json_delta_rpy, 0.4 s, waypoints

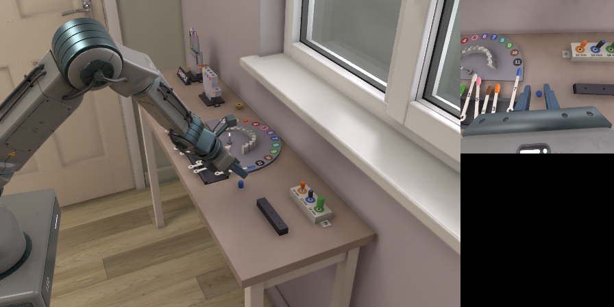R 647 187 55, 62 20 -76, 30 -96 -1, 26. Camera 419 -785 772, 17 82 -55, 98 -22 -3

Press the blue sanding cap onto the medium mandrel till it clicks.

{"arm": {"position": {"x": 0.0, "y": 0.3, "z": -9.2}}}
